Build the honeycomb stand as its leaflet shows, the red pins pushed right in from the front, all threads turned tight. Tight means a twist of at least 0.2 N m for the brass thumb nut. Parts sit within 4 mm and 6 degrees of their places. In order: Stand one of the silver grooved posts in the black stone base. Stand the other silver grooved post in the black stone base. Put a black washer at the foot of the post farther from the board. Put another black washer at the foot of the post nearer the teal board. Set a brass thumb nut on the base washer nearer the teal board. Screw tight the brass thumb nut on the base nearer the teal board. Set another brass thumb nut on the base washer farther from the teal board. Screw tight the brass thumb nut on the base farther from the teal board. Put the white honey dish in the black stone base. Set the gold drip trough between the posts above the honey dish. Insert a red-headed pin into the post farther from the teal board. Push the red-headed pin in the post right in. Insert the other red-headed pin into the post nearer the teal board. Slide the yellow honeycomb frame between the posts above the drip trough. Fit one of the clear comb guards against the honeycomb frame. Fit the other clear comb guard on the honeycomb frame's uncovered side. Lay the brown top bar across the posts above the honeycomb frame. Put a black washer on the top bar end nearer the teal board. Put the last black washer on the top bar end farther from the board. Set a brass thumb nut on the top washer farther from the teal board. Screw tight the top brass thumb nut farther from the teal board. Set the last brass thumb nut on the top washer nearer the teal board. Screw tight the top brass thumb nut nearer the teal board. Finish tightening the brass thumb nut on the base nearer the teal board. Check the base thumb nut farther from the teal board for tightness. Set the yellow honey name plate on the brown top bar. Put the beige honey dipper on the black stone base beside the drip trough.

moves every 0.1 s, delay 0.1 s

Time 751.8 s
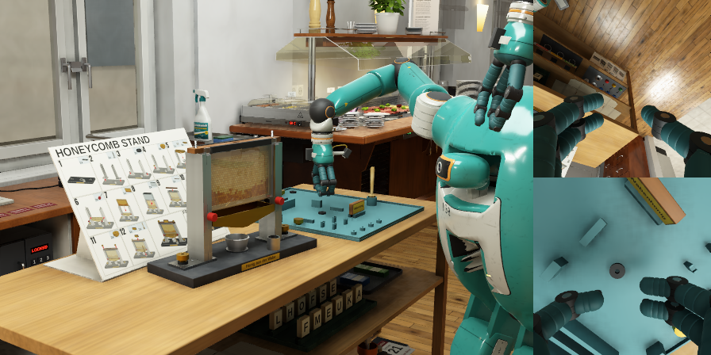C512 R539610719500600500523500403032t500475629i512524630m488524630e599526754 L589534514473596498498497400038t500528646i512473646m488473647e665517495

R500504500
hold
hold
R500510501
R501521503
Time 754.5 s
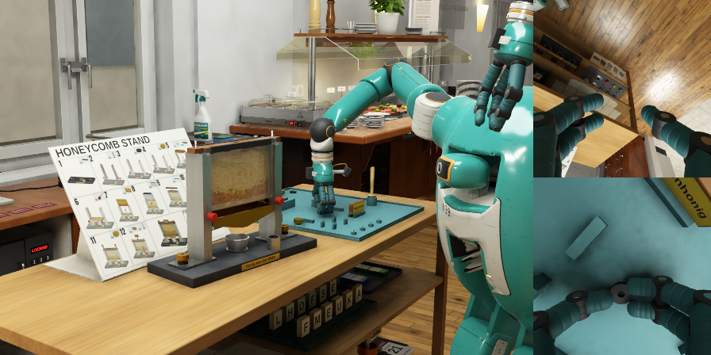C512 R539622720500600500523500403012t500483630i512512631m488512631e595527753 L589534514473596498498497400038t500528646i512473646m488473647e665518495

R500489499
R498477496
R493470486500497501500
R488467474500495500500
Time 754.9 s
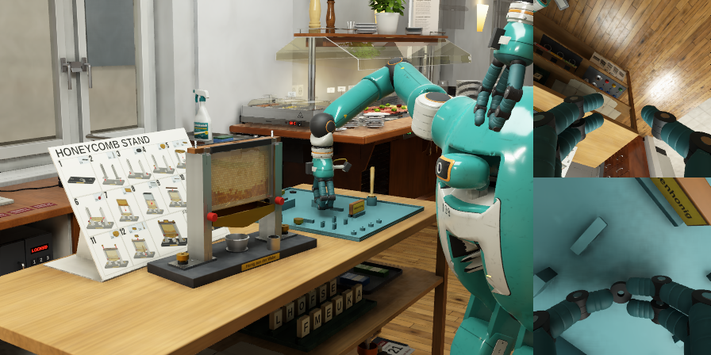C512 R539615718500600500523500403011t500483631i512512631m488511631e597526753 L589534514473596498498497400038t500528646i512473646m488473647e665518495

R484466467500494500500
R483466465500493500500
R483465465500493500500
R484465465500494500500
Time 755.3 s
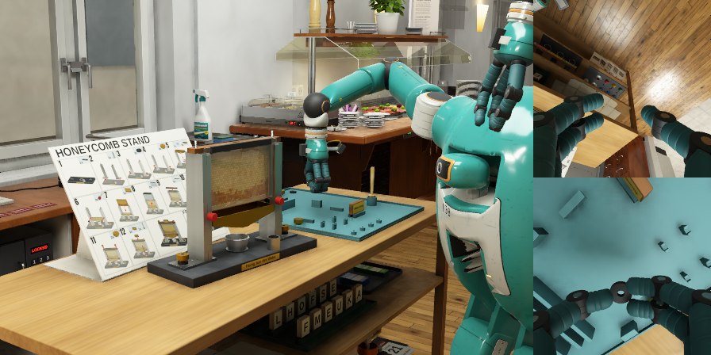C512 R532599704499600500533500406011t500483631i512512631m488511631e586526751 L589534514473596498498497400038t500528646i512473646m488473647e665518495

R484466465500494499500
R483466465500493499500
R483466465499493500500
R483466465499493500500
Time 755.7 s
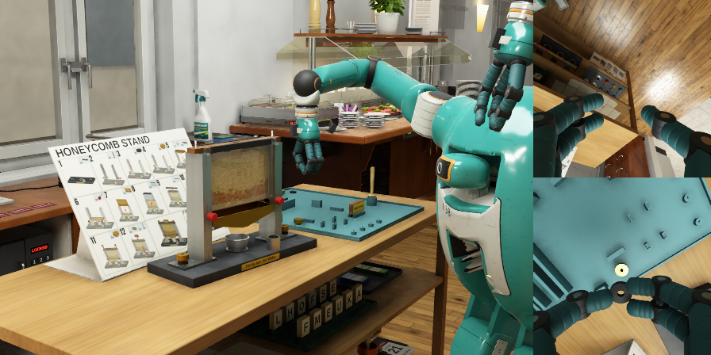C512 R525584688500600500542500409011t500483631i512512631m488511631e571524745 L589534514473596498498497400038t500528646i512473646m488473647e665518495

R484465465500493500500
R484465464500493500500e467488472
R483466464500494500500
R483466465500494500500
